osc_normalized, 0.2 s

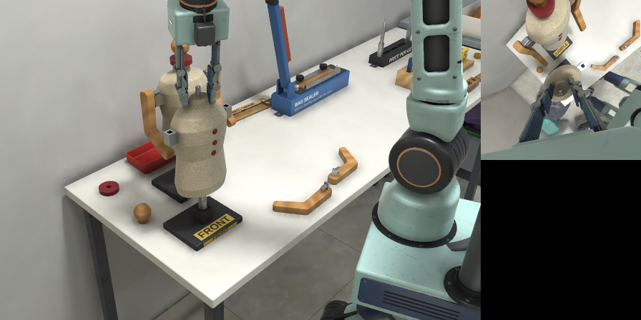R 462 -5 323, 9 -10 -99, -75 -66 0, 40. Camera 28 842 799, 31 -77 -55, -92 -38 1

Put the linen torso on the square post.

[0.003, 0.000, -0.008, 0.000, 0.000, 0.000, 0.19]
